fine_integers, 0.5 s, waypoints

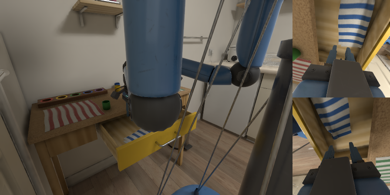R 370 -98 781, -1 0 -100, 100 0 -1, 50. L 376 104 773, 12 1 -99, -99 -1 -12, 30. Base. Camera -130 374 1078, 77 -54 -36, -58 -82 -2
37020,-9820,78052,-22156,-22216,51,5017,37570,10405,77308,-21700,21406,-1263,3000,0,0,0

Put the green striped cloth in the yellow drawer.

37000,-9820,78054,-22157,-22217,48,5016,37607,10297,77812,-21778,21575,-1018,3000,0,1,0
